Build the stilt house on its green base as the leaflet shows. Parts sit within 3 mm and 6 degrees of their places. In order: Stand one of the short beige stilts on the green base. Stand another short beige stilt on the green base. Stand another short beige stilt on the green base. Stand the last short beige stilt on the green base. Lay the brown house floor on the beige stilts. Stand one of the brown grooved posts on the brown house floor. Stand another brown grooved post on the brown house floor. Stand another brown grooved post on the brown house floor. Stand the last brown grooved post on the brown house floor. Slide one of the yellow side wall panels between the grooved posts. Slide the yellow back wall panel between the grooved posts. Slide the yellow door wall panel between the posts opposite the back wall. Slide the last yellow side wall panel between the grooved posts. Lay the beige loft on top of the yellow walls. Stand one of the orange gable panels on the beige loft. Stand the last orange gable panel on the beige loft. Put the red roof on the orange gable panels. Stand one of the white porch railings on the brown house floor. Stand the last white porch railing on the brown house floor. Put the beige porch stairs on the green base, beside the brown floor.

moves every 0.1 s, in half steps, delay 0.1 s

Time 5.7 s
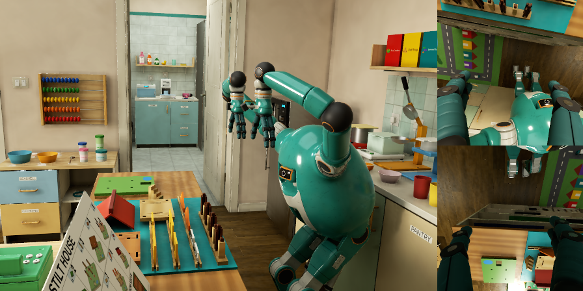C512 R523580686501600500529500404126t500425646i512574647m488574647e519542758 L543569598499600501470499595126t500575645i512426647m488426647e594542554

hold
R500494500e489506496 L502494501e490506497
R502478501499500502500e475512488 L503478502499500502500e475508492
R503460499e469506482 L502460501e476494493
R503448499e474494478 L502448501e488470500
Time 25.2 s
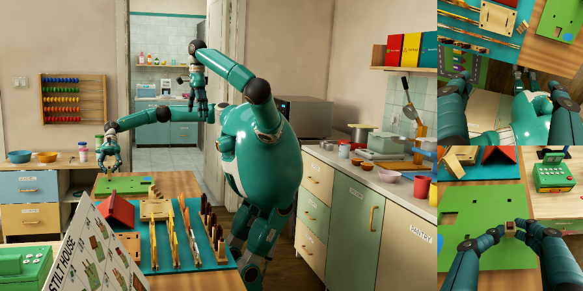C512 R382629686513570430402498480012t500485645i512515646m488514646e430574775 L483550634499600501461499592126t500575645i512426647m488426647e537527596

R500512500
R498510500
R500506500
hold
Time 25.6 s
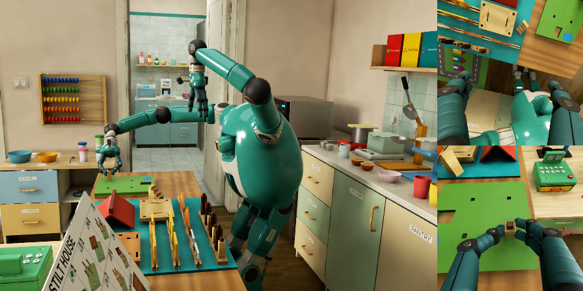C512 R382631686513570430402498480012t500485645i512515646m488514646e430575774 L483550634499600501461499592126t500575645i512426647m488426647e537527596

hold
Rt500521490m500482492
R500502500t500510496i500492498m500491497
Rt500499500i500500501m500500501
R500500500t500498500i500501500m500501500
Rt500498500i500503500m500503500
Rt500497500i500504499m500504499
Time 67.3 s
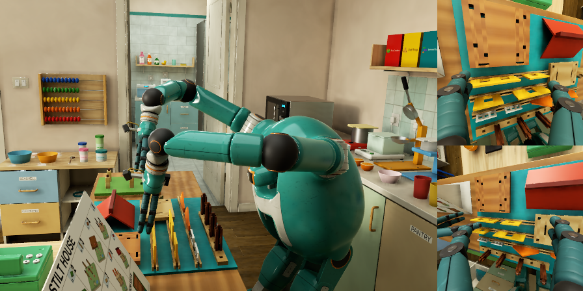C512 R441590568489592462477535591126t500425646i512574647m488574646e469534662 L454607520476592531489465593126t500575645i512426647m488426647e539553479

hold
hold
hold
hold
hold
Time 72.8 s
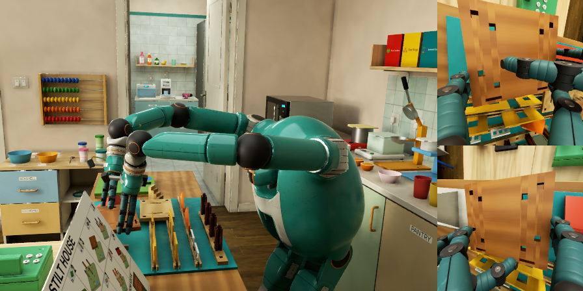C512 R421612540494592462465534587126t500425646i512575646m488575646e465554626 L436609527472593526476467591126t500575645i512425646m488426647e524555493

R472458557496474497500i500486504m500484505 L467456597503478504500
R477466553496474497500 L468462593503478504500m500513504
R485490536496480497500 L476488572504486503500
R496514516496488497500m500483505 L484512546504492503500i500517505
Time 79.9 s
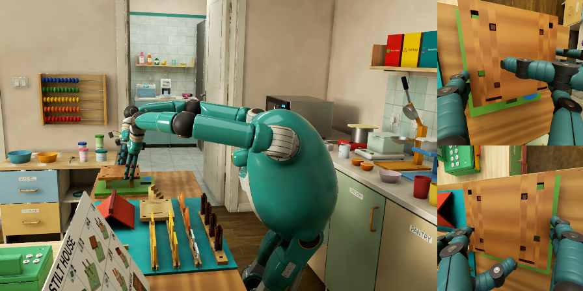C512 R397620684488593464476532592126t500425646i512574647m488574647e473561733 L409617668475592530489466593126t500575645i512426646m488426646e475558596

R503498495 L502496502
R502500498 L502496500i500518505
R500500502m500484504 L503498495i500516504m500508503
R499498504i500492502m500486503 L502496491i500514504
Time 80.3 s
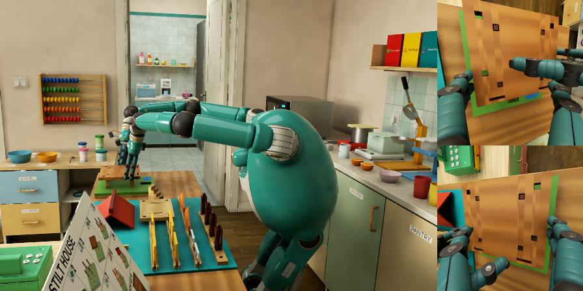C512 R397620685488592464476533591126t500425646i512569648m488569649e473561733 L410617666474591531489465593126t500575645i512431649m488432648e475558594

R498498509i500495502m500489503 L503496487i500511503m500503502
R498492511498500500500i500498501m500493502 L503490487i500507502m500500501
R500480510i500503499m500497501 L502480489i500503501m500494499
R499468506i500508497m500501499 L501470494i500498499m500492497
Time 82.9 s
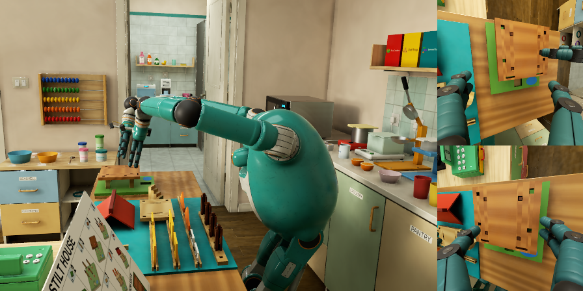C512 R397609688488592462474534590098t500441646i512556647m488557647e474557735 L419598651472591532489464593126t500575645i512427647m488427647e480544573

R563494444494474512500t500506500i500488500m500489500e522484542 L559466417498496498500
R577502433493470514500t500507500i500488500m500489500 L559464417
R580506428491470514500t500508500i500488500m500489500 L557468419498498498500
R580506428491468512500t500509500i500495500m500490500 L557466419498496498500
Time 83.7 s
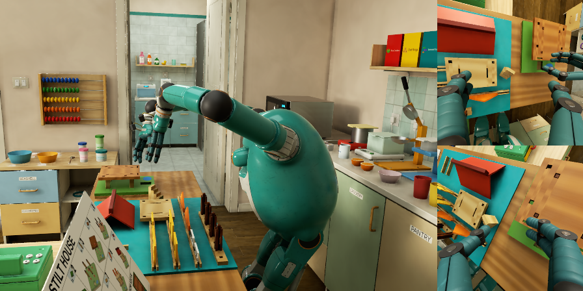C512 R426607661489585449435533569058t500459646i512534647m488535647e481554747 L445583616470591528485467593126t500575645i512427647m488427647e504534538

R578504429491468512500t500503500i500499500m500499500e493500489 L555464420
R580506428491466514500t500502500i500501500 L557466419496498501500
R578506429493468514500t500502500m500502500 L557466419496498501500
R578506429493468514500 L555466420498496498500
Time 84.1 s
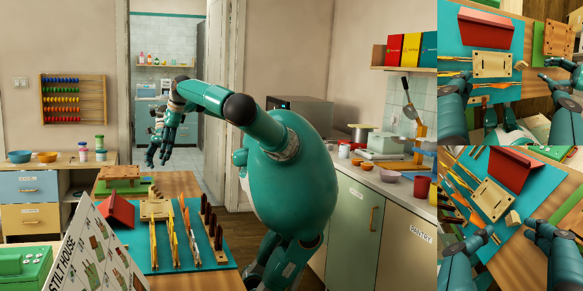C512 R443608645494581441417528548050t500465646i512532647m488532647e480555746 L457575598469592526483468593126t500575645i512427647m488427647e521535525

R578506429491468514500 L555466420498496498500
R578506429491468514500 L557466419
R578504429493468514500e481498451 L556466421498498498500
R578504427493468514500 L554470424498496498500
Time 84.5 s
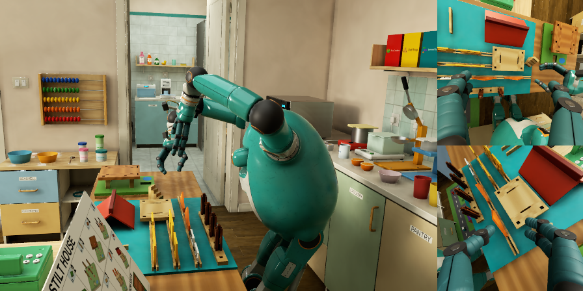C512 R460609629500577436406521525050t500466646i512533647m488533647e476557739 L470568580468592524481469593126t500575645i512427647m488427647e538539517

R576506427491470514500 L547476430498496500500
R578508429491468514500 L532500452
R577504431493468514500 L515520476
R573508432493470514500 L506520492
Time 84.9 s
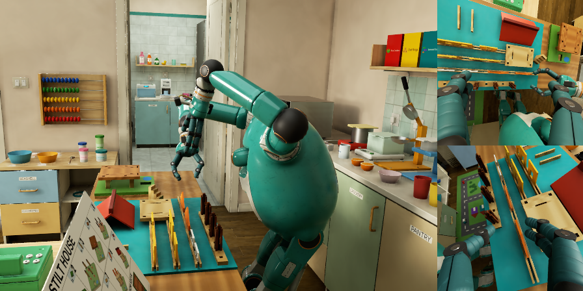C512 R478610613507573432401511501050t500466646i512533647m488533647e471557726 L480564566467592522479470593126t500575645i512427647m488427647e553543513

R566512438492474512500e489506433
R544522459495482507500e494510454
R520530481497490505500e497516476
R505522495
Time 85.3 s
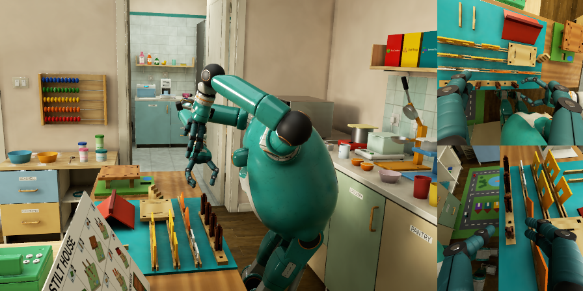C512 R491613600514571431402502482050t500466646i512533647m488533647e469559712 L481566565468592522479470593126t500575645i512427647m488427647e554544513

hold
hold
hold
hold
R500514500t500509500i500492500m500491500
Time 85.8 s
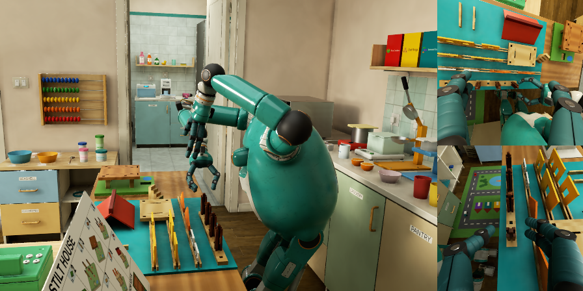C512 R492616599514571431402501480050t500466646i512533647m488533647e469561711 L481566565468592522479470593126t500575645i512427647m488427647e554544513

R500528500500502498500t500512500i500488500m500488500
R500538498t500512500i500488500m500488500
R498540498t500513500i500488500m500488500
R500536498t500506500i500495500m500495500
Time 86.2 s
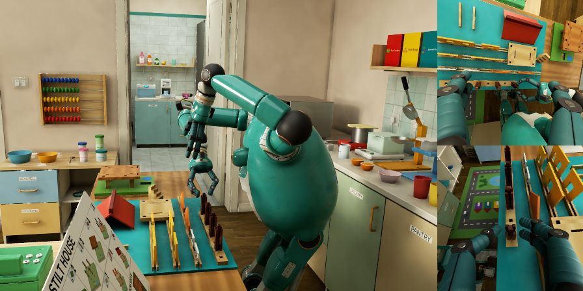C512 R492622599515570430402502481027t500478646i512522647m488521647e468564711 L481566565468592522479470593126t500575645i512427647m488427647e554544513

R500530500t500507497i500495498m500494498
R500516500t500514494i500489496m500488496
Rt500522490i500483494m500482493
Rt500522490i500483494m500482493
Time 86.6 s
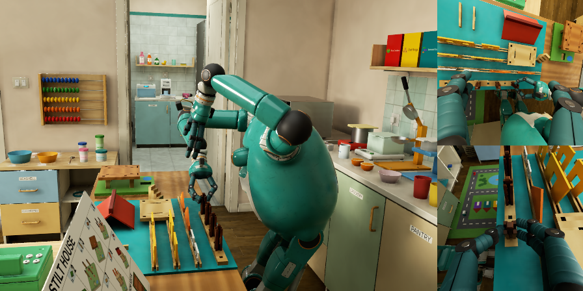C512 R492627599514570430402501481014t500484644i512516646m488516646e468569710 L481566565468592522479470593126t500575645i512427647m488427647e554544513

Rt500521490
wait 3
R500486500
R500468500
R498446500
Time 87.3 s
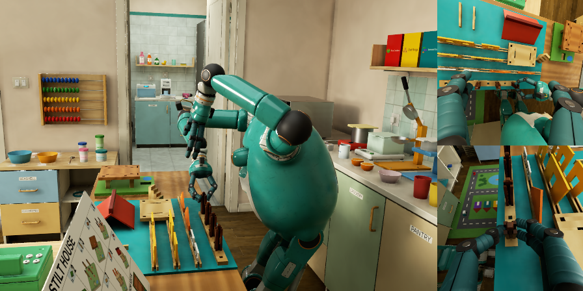C512 R492625599514570431402501481014t500485644i512516646m488516646e468568710 L481566565468592522479470593126t500575645i512427647m488427647e554544513

R493434506500504500500e505450511
R472430523500512500500
R450436542500520500500
R435448556500526500500
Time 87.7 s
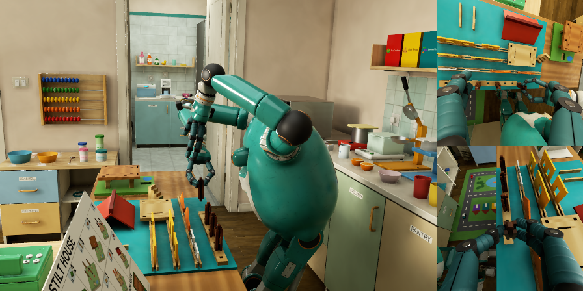C512 R488611602510571430401501487014t500485644i512516646m488516646e469559714 L481566565468592522479470593126t500575645i512427647m488427647e554544513

R428454560500530500500
R426464560500530500500
R422472563500530500500e523480566 L500500498
R421484565500532500500e524486558
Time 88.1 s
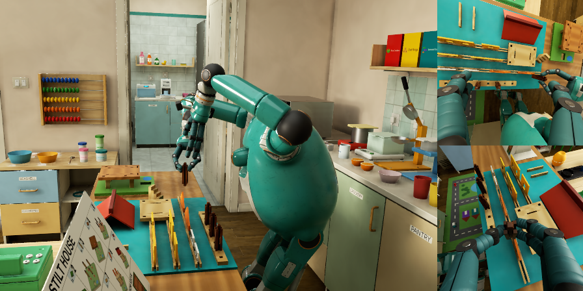C512 R471602616494570429400501509014t500485644i512516646m488516646e473553729 L481566565468592522479470593126t500575645i512427647m488427647e554544513

R421492565502532500500e522492552
R421500565502532500500e521498548
R419502566500532500500e522498542
R419502566500534500500e521498538
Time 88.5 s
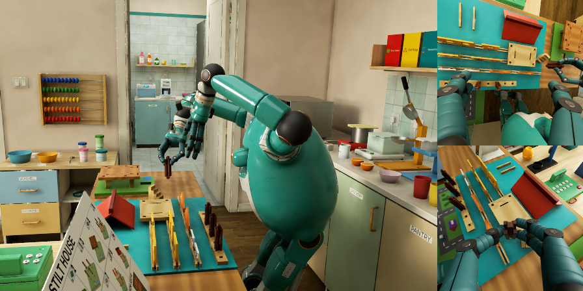C512 R454601630478571433406502533014t500485644i512516646m488516646e478551741 L481566565468592522479470593126t500575645i512427647m488427647e554544513

R419502566500534502500e520496534
R419502566500532500500
R420496563500532500500
R419494566500534502500
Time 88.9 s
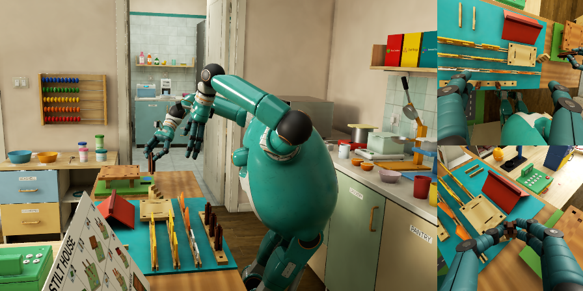C512 R436601645462571441416502555014t500485644i512516646m488516646e483550749 L481566565468592522479470593126t500575645i512427647m488427647e554544513

R417494566500534502500
R419494566500532500500
R420494563500532500500
R419494566500534500500
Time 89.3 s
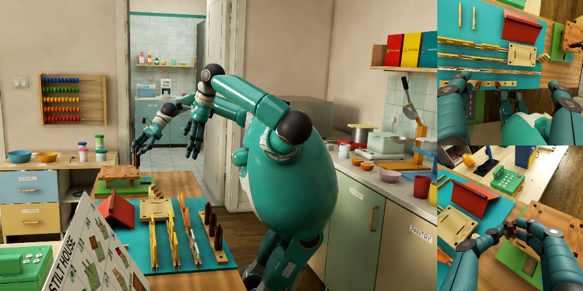C512 R418600660449571452432501574014t500485644i512516646m488516646e485551752 L481566565468592522479470593126t500575645i512427647m488427647e554544513

R418496564500534500500e497496495
R418496564502534502500e493496489
R420494563502532502500e491500486
R418490564500532502500e488502482
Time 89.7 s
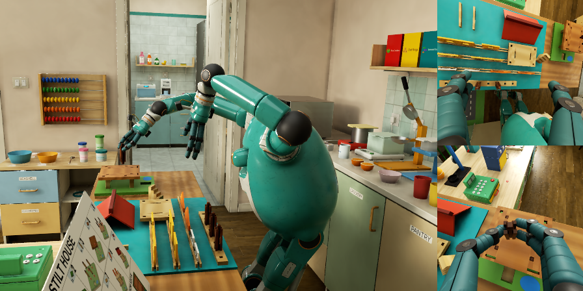C512 R400599674438571467453500588014t500485644i512516646m488516646e484551751 L481566565468592522479470593126t500575645i512427647m488427647e554544513

R418498564500532500500e484504477
R423506559500530500500
R433514548500526502500
R458532530500518502500
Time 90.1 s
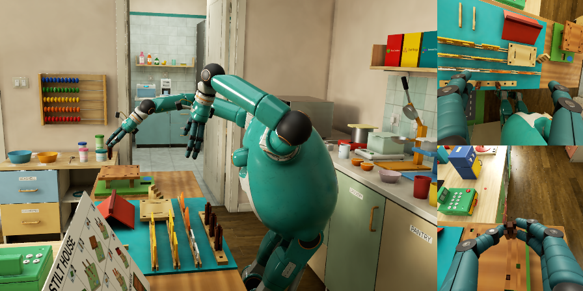C512 R383600688433571481474501597014t500485644i512516646m488516646e481552746 L481566565468592522479470593126t500575645i512427647m488427647e554544513

R483536514
R497524505500502500500
hold
hold
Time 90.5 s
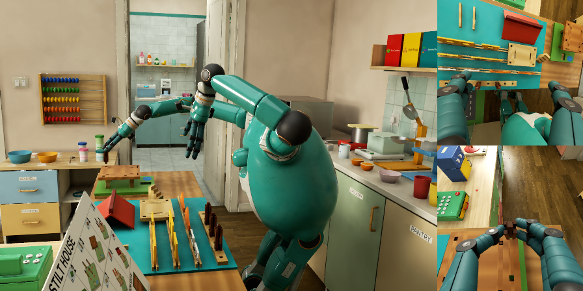C512 R379605691431571485480501598014t500485644i512516646m488516646e478556744 L481566565468592522479470593126t500575645i512427647m488427647e554544513

R500500498
hold
Rt500520491i500483493
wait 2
R500502500500502500500
R500506498502502500500
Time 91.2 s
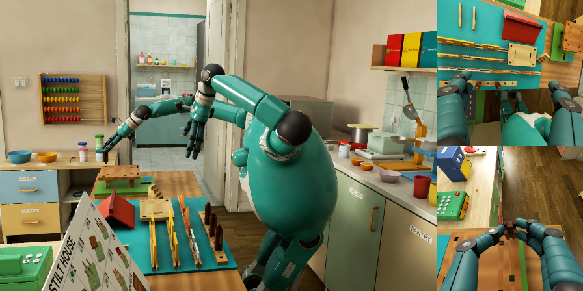C512 R379605691431571485480500598014t500485644i512516646m488516646e478556744 L481566565468592522479470593126t500575645i512427647m488427647e554544513

R499510496504502499500
R497510497504504499500
R498510498
R500510498
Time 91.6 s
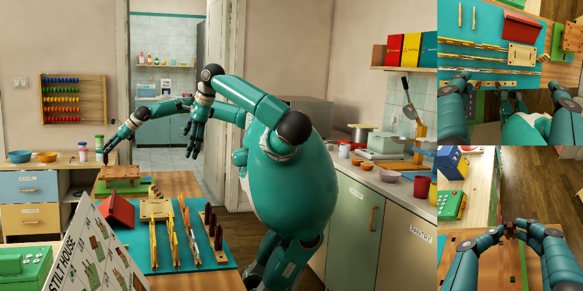C512 R378607691432572488482498598014t500485645i512516646m488516646e477556742 L481566565468592522479470593126t500575645i512427647m488427647e554544513

R500512500
R500514500
R500514500
R500512500
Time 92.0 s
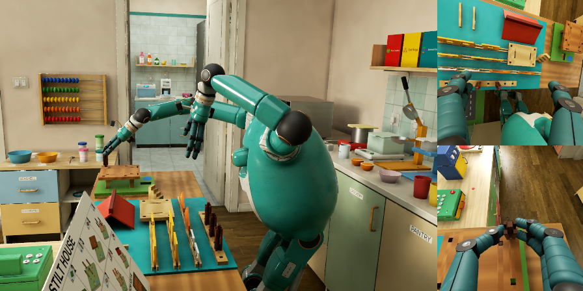C512 R378610691431572489482498598014t500485645i512516646m488516646e477557742 L481566565468592522479470593126t500575645i512427647m488427647e554544513

R500510500
hold
hold
R500502500
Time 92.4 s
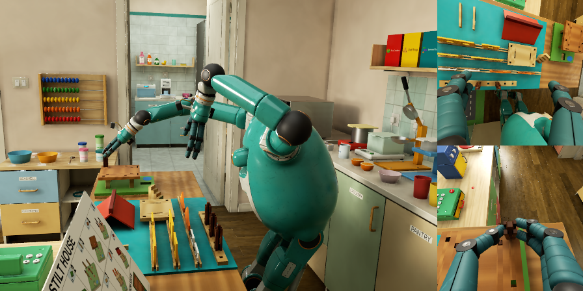C512 R378612691431572489482498598014t500485645i512516646m488516646e477558742 L481566565468592522479470593126t500575645i512427647m488427647e554544513

hold
Rt500515494i500487495m500487495
Rt500505498i500495498m500495498
R500500500t500499500i500501500m500501500
Rt500498500i500502500m500502500
R500496500t500497500i500503500m500503500
R500478500t500496500i500504500m500504500
R500452500t500487500i500512500m500512500
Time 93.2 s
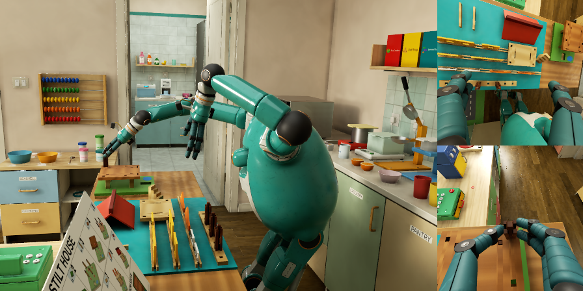C512 R378612691432572489482498598019t500482645i512518646m488518646e477558742 L481566565468592522479470593126t500575645i512427647m488427647e554544513

R500424500t500486500i500513500m500513500
R505408497m500511500
R525416476502492500500i500506500
R549438454502480500500t500498500
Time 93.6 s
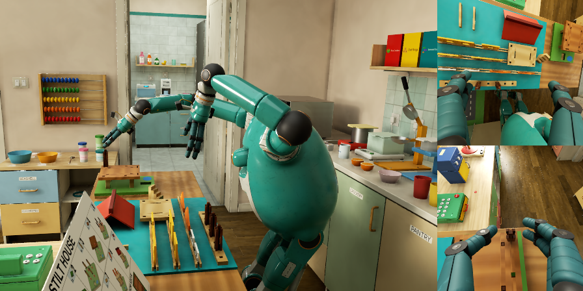C512 R379597690431572489482498598045t500468645i512530646m488531646e478552742 L481566565468592522479470593126t500575645i512427647m488427647e554544513

R566474440500474498500e516476517
R575502432498472498500
R578516427500470500500
R578520427500470500500
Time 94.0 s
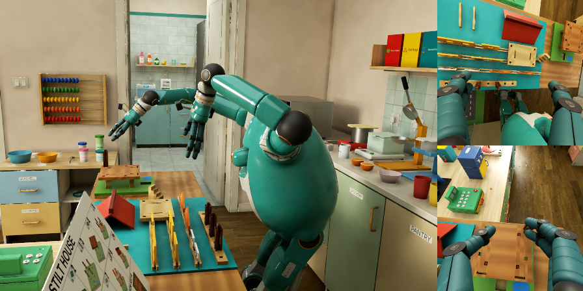C512 R392589678435572477465498594049t500467645i512533646m488533646e481547745 L481566565468592522479470593126t500575645i512427647m488427647e554544513

R577518425498468498500
R579518424500468498500
R580516426500470498500
R578516427498470498500e496498493
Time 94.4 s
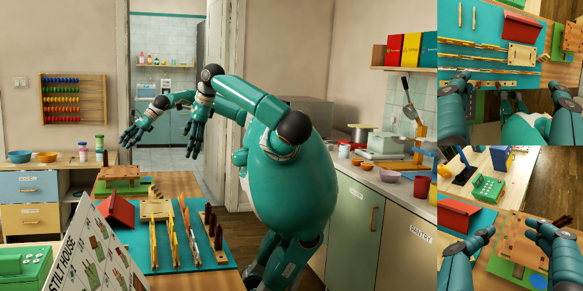C512 R409593661442572463445499583049t500467645i512533646m488533646e482548746 L481566565468592522479470593126t500575645i512427647m488427647e554544513

R577518425498468498500
R577516425500468498500
R578518427500470500500
R577516425500470500500
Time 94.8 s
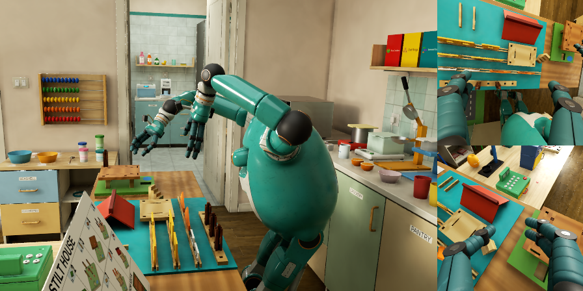C512 R426596644452572450427500568049t500467645i512533646m488533646e480548743 L481566565468592522479470593126t500575645i512427647m488427647e554544513

R578516427500470498500
R578518427500468498500e482502459
R576518427498470500500
R577516425498470500500
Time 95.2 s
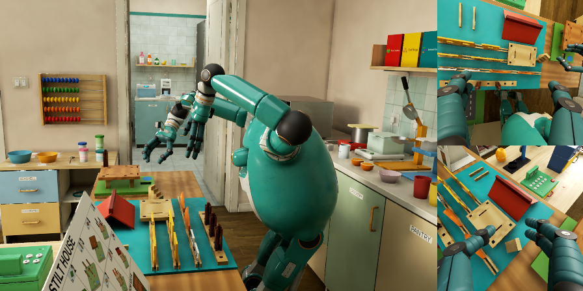C512 R443600628465572440413500550049t500467645i512533646m488533646e476549736 L481566565468592522479470593126t500575645i512427647m488427647e554544513

R579516424500468498500
R577516425500468498500
R575516425500470500500
R575516425498470500500e487510433
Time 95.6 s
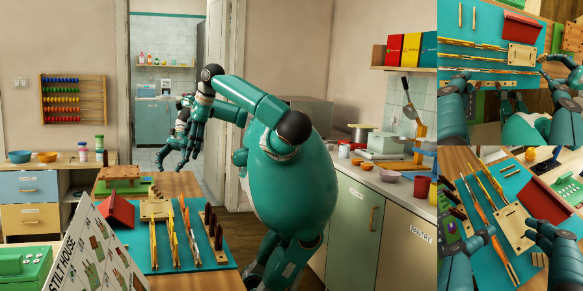C512 R461603611481572433404501529049t500467645i512533646m488533646e472552724 L481566565468592522479470593126t500575645i512427647m488427647e554544513

R577516425498470500500e490508428
R577518425500470500500e493510426
R575518425500470498500e497516423
R575516425498470498500e501516422
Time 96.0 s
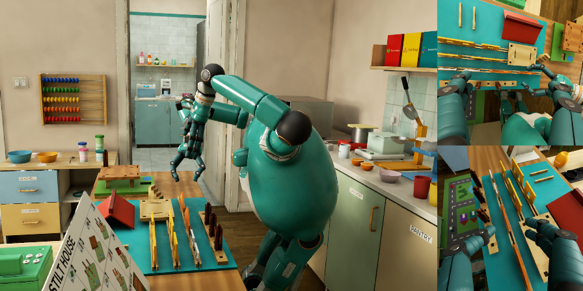C512 R478607594496571430400501506049t500467645i512533646m488533646e470554708 L481566565468592522479470593126t500575645i512427647m488427647e554544513

R574520430498472498500
R567522435500474500500
R544528457500482500500
R520534479500492500500
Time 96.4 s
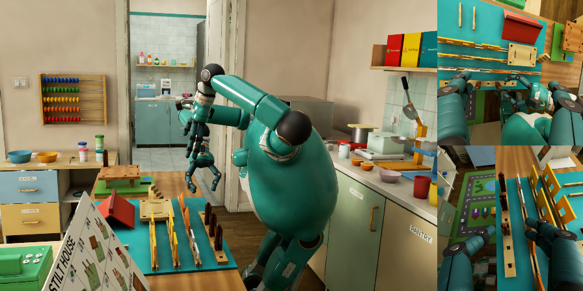C512 R494611579512571430401502485049t500467645i512533646m488533646e470558691 L481566565468592522479470593126t500575645i512427647m488427647e554544513

R505524495
R502508500498498500500
hold
hold
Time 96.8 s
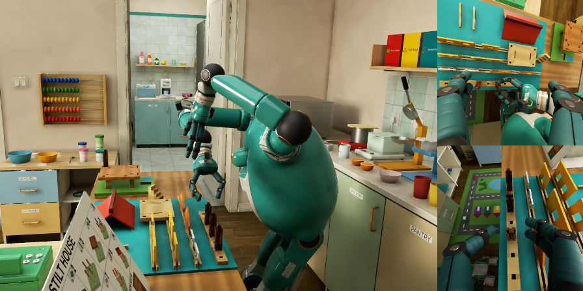C512 R497616576515571431402501481049t500467645i512533646m488533646e471562688 L480566565468592522479470593126t500575645i512427647m488427647e554544513

hold
hold
hold
R498500500
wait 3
R500512498t500508500i500492500m500492500
R498526498t500511500i500489500m500488500
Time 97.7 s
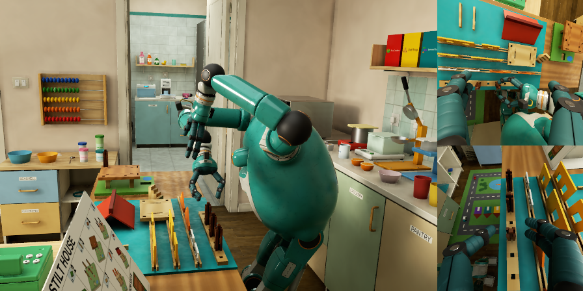C512 R496616576515570431402501480049t500467645i512533646m488533646e471562688 L481566565468592522479470593126t500575645i512427647m488427647e554544513

R498538498t500511500i500489500m500488500
R498540498500502500500t500511500i500489500m500488500
R500536500t500511500i500489500m500489500
R502526500t500502500i500498500m500498500
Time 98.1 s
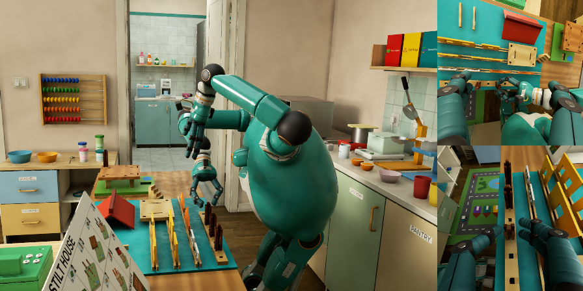C512 R496623576514571431402501481024t500479645i512521646m488520646e471566687 L481566565468592522479470593126t500575645i512427647m488427647e554544513

R500516500t500509497i500493498m500493498
Rt500517492i500488495m500487494
Rt500521490i500484494m500483493
Ri500485494
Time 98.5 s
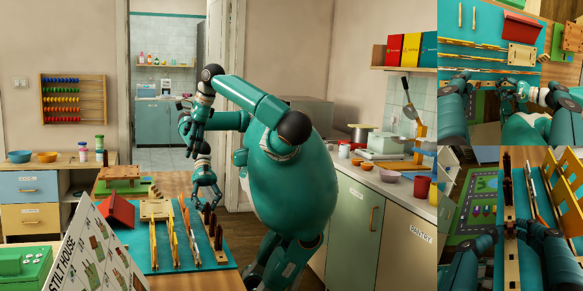C512 R496626576514570430402501481015t500484645i512516646m488516646e471569687 L481566565468592522479470593126t500575645i512427647m488427647e554544513

Rt500521490i500484494m500483493
hold
hold
R500484500
R500464500
